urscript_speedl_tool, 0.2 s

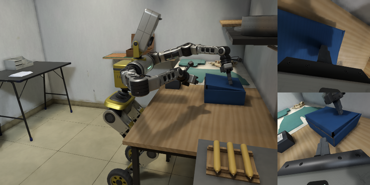R 340 404 1268, 70 44 57, 63 0 -78, 0. L 571 430 1305, 16 92 -37, -27 -32 -91, 0. Base. Camera 1307, -1 34 94, 100 4 0

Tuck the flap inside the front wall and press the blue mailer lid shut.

speedl(in_tool([0.043, -0.013, 0.070, -0.13, -0.09, 0.05]), a=5) # right
rq_move(255) # right
speedl(in_tool([0.000, 0.000, 0.000, 0.00, 0.00, 0.00]), a=5) # left
rq_move(255) # left
set_base([0.000, 0.000, 0.00])
